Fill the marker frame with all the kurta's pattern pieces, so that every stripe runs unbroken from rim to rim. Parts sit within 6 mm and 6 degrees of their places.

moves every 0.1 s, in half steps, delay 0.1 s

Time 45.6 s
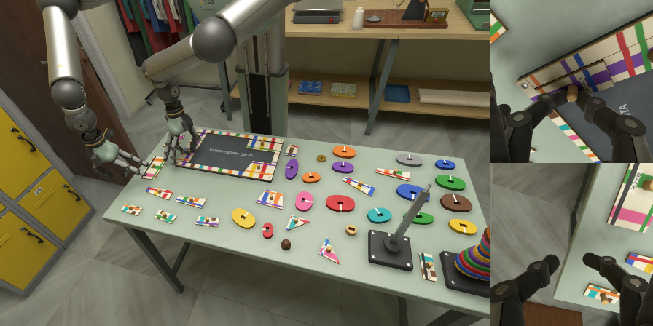C545 R376657402500600500600500509026t500477644i523601631m500521647r477601631e366538460 L432664435508598482576505564005t500513645i523411640m500490647r477421644e478557411

L501502501t500501500m500499500r500500499
Lr500499500
Lt500501500r500499500
Lt500501500m500499500
Lt500503500m500497500
Lt500507500i500496497m500492499r500492496
Lt500509500i500493495m500491499r500486492
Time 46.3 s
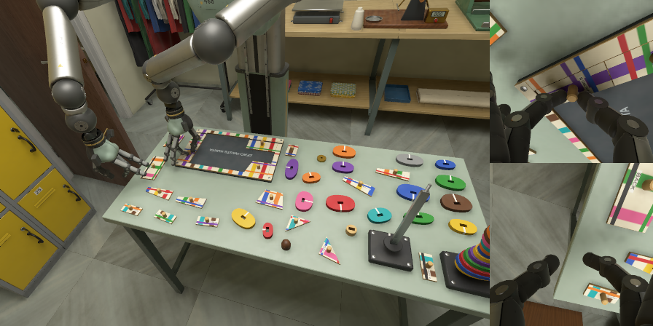C545 R376657402500600500600500509026t500477644i523601631m500521647r477601631e366538460 L432665435508598482577505564011t500516645i523411640m500488647r477421645e478558412

Lt500506500i500490492r500486492
Lt500503500r500487491
R504496502 L503496500r500489492
R508496500 L503482500i500493494r500492493
R513498496 L506466498499502499500r500495496
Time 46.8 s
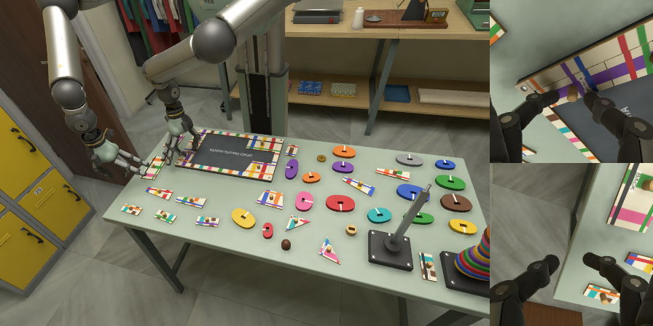C545 R376657402500600500600500509026t500477644i523601631m500521647r477601631e366538460 L432664435508598482577505564026t500523645i523404635m500479646r477403634e478558412

R523498493 L521466487499508499500
R533498492 L538476474501516499500i500498498r500497497
R540498491 L564486451504526499500r500498498
R543498488 L587496436507534496500e578472425
R545498487 L596500428507540496500i500499499r500498498e589468426
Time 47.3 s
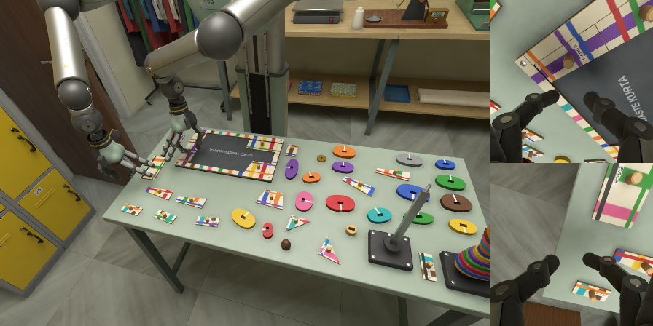C545 R383657400500600500600500509026t500477644i523601631m500521647r477601631e369539458 L440658429507598482584504554027t500523645i523398630m500479646r477399631e485553402

R546498488 L599498425507542496500e599468431
R544498490 L599498428507542496500e610472437
R544496490 L599500428509542498500e614470447
R544498490 L602500425509542498500e619468456
R545498487 L599498425509540498500e618468467
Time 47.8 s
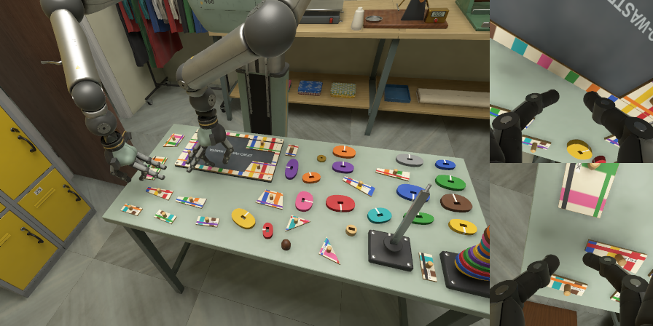C545 R394657396500600500600500509026t500477644i523601631m500521647r477601631e373540453 L466658409504599487598498518027t500523645i523397629m500479646r477399631e513544384

R545498487 L599498425510540499500r500497497e632488479
R543498488 L598500426508542500500e638498490
R543500491 L598500429508542500500e630504502
R539498492 L590498433508538500500e613498509
R532498493 L577500445507532499500e583498512
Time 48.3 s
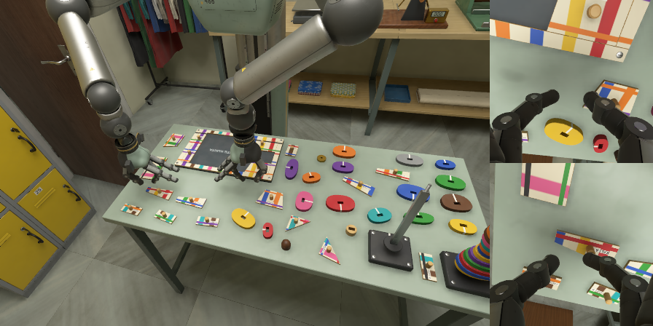C545 R406657393500600500600500509026t500477644i523601631m500521647r477601631e379541448 L492658389501600495598498480027t500523645i523397629m500479646r477399631e549540379

R524498494 L558500457506526500500e563508514
R516506497 L536506474504516499500e535514509
R507514499 L522514486501508499500
R503510500 L506508495500504500500
hold
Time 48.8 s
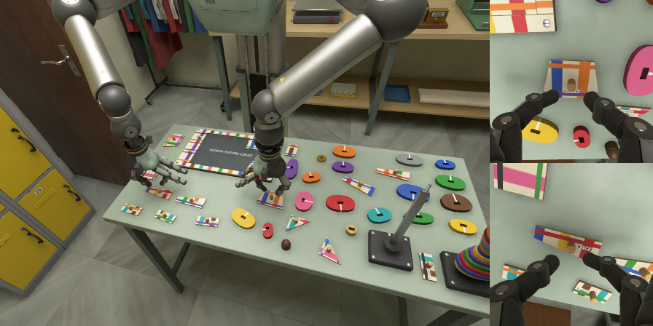C545 R412659391500600500600500509026t500477644i523601631m500521647r477601631e383543445 L506660378500600500592500461027t500523645i523397629m500479646r477399631e564541382

hold
hold
hold
hold
R496500504 L496500504
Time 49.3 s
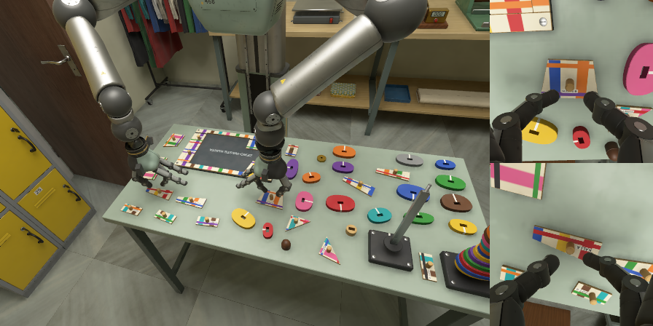C545 R412659391500600500600500509026t500477644i523601631m500521647r477601631e383543445 L507660378500600500592500460027t500523645i523397629m500479646r477399631e564542382

hold
hold
hold
R501512501t500502501i500502498m500497500r500502498 L498510504t500496500m500503500r500498498
R501524501t500504501m500495500 L500524506t500495500m500504500
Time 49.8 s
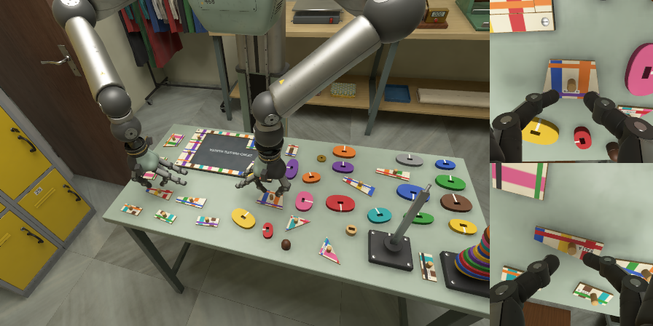C545 R412659391500600500600500509026t500477644i523601631m500521647r477601631e383543445 L506661378500600500592500460027t500523645i523397629m500479646r477399631e564542382

R499526501t500504500m500495500 L500526506t500495500m500504500
R499522501t500505500m500495500 L500522503t500495500m500504500
R500514503t500506500m500495500 L500512503t500495500m500504500
R500504503m500495500 L500504500t500495500m500504500
Rt500505500m500494500 Lt500495500m500504500
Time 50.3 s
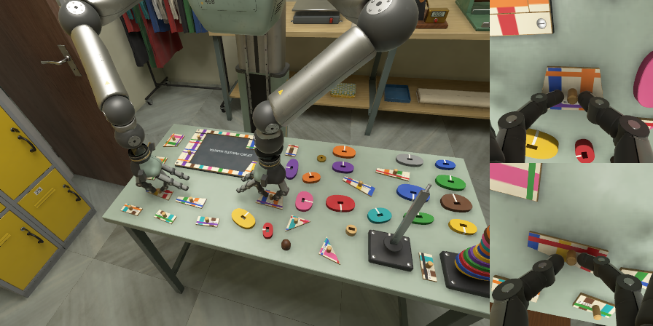C545 R412665391500600500600500509012t500483645i523600631m500514647r477600631e385548444 L506667379500600500592500460014t500516645i523397629m500485646r477400632e562545382

Rt500505500m500494500 L500498503t500495500m500504500
Rt500503499i500502498m500496498r500502498 Lt500499500m500501500
Rt500505497i500500499m500491495r500500499 Lt500497498i500501501m500505498r500498498
Rt500508496i500497503m500487493r500497503 Lt500494497i500506505m500510496r500501501
Ri500494504r500494504 Lt500492496m500513494r500504504
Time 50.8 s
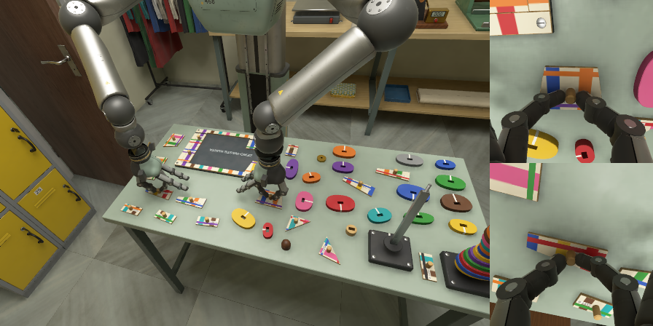C545 R412665391500600500600500509007t500486645i523598633m500511647r477598633e385548444 L506667378500600500592500460009t500513645i523398629m500487647r477400632e562546382

R500496503t500509497i500494504m500487495r500494504 L500496503i500506505r500506505
R500480503i500494505r500494505 L500480503t500492497i500506505r500507505
R500464503i500493504r500493504 L498464504500504500500i500506505r500506505
R500456503t500508497i500493504m500487494r500493504 L494456508500516500500i500507505r500505503
R500458503i500494504r500494504e497472497 L491458516500530500500r500504503e493470495
